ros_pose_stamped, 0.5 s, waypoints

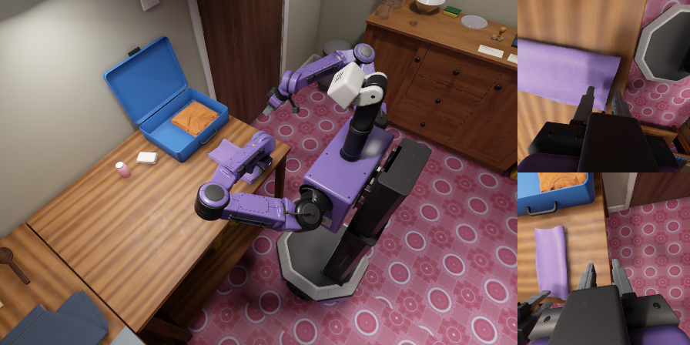R 479 -137 164, 46 10 -89, 8 -99 -7, 31. L 381 85 45, 18 0 -98, -98 6 -18, 34. Base. Camera -75 630 1085, 35 -43 -83, -80 -60 -3
right_pose: {position: {x: 0.4793, y: -0.1370, z: 0.1637}, orientation: {x: -0.970, y: -0.032, z: -0.236, w: 0.041}}
right_gripper: {position: 0.0313}
left_pose: {position: {x: 0.3806, y: 0.0852, z: 0.0454}, orientation: {x: -0.683, y: 0.725, z: -0.063, w: 0.063}}
left_gripper: {position: 0.0339}
base: {forward: 0.0000, left: 0.0000, turn_left: 0.000}

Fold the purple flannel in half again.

right_pose: {position: {x: 0.4800, y: -0.1377, z: 0.1642}, orientation: {x: -0.970, y: -0.031, z: -0.236, w: 0.041}}
left_pose: {position: {x: 0.3815, y: 0.0813, z: 0.0176}, orientation: {x: -0.686, y: 0.723, z: -0.058, w: 0.055}}
